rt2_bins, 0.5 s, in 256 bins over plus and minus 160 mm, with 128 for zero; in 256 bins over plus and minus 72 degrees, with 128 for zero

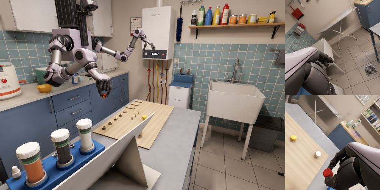R 564 -531 242, 1 -12 -99, 100 -5 2, 7, tips 16 32 125, 22 63 126, 5 45 63, -12 43 55, -28 40 51. L 592 425 424, 0 0 -100, -100 0 0, 96, tips 15 12 123, 26 -105 124, 5 -106 125, -16 -106 122, -40 -102 103. Base. Camera 947 -1189 496, -24 91 -33, 97 25 1

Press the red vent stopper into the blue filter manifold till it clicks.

0 129 109 128 147 129 97 255 127 128 128 128 129 128 128 128 128 128 128 128 128 128 128 128 128 128 128 128 128 0 128 128 128 128 128 128 128 128 128 128 128 128 128 128 128 128 128 128
